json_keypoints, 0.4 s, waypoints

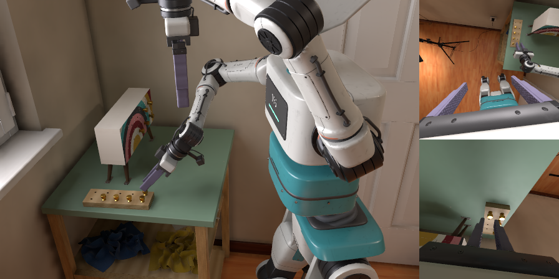R 511 -252 826, 63 -15 -76, 23 97 0, 28. L 372 28 1275, 0 0 -100, 0 -100 0, 128. Base. Camera 386 891 1630, -7 -87 -49, -99 10 -4
{"right": {"points": [435.6, -234.6, 917.2, 505.8, -275.6, 825.8, 516.7, -229.2, 825.8]}, "left": {"points": [371.9, 28.1, 1395.0, 372.0, -46.0, 1275.2, 371.8, 102.0, 1274.9]}, "base": [0.0, 0.0, 0.000]}

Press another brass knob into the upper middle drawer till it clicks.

{"right": {"points": [435.9, -233.4, 894.9, 505.1, -274.4, 802.7, 516.0, -228.0, 802.6]}, "base": [0.1, -0.1, 0.000]}
